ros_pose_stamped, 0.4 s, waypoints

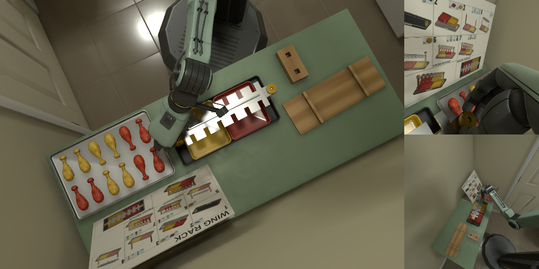R 639 75 1014, 0 0 -100, 93 -37 0, 21, tips 18 36 149, 31 77 150, 8 77 149, -14 51 67. Base. Camera 720 199 2028, -11 -5 -99, -31 95 -1
pose: {position: {x: 0.6391, y: 0.0753, z: 1.0139}, orientation: {x: -0.827, y: -0.562, z: -0.001, w: 0.002}}
gripper: {position: 0.0215}
thumb: {thumb_x: 0.0184, thumb_y: 0.0360, thumb_z: 0.1486}
index: {index_x: 0.0309, index_y: 0.0766, index_z: 0.1500}
middle: {middle_x: 0.0082, middle_y: 0.0766, middle_z: 0.1494}
ring: {ring_x: -0.0136, ring_y: 0.0513, ring_z: 0.0671}
base: {forward: 0.0000, left: 0.0000, turn_left: 0.000}

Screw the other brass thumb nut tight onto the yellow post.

pose: {position: {x: 0.6402, y: 0.0758, z: 1.0140}, orientation: {x: -0.957, y: -0.290, z: 0.004, w: 0.000}}
gripper: {position: 0.0068}
thumb: {thumb_x: 0.0223, thumb_y: 0.0469, thumb_z: 0.1456}
index: {index_x: 0.0299, index_y: 0.0712, index_z: 0.1485}
middle: {middle_x: 0.0081, middle_y: 0.0732, middle_z: 0.1475}
ring: {ring_x: -0.0135, ring_y: 0.0505, ring_z: 0.0676}
